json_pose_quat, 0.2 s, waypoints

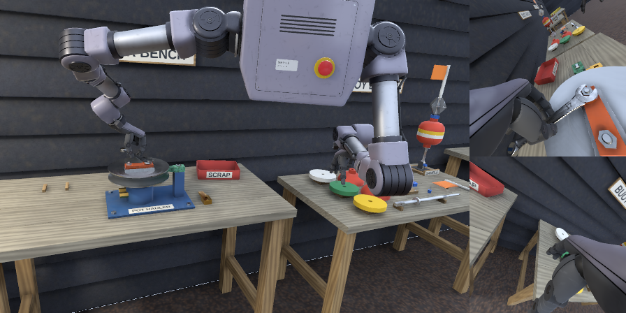R 330 -290 143, 0 0 -100, 100 0 0, 96, tips 15 -12 123, 26 105 124, 5 106 125, -16 106 122, -40 102 103. L 355 511 167, 3 -2 -100, -70 71 -4, 12, tips 15 -30 124, 21 -58 125, 5 -58 125, -12 -43 55, -28 -40 51. Base. Camera -859 164 580, 95 -3 -31, -1 -100 8
{"right": {"position": [0.330, -0.290, 0.143], "rotation": [0.000, -0.707, -0.707, 0.000], "gripper": 0.096, "thumb": [0.015, -0.012, 0.123], "index": [0.026, 0.105, 0.124], "middle": [0.005, 0.106, 0.125], "ring": [-0.016, 0.106, 0.122], "little": [-0.040, 0.102, 0.103]}, "left": {"position": [0.355, 0.511, 0.167], "rotation": [0.008, -0.378, 0.926, -0.017], "gripper": 0.012, "thumb": [0.015, -0.030, 0.124], "index": [0.021, -0.058, 0.125], "middle": [0.005, -0.058, 0.125], "ring": [-0.012, -0.043, 0.055], "little": [-0.028, -0.040, 0.051]}, "base": [0.000, 0.000, 0.000]}

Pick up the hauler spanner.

{"left": {"position": [0.358, 0.516, 0.167], "rotation": [0.008, -0.377, 0.926, -0.017], "gripper": 0.000, "thumb": [0.017, -0.050, 0.118], "index": [0.020, -0.046, 0.121], "middle": [0.005, -0.049, 0.121]}}
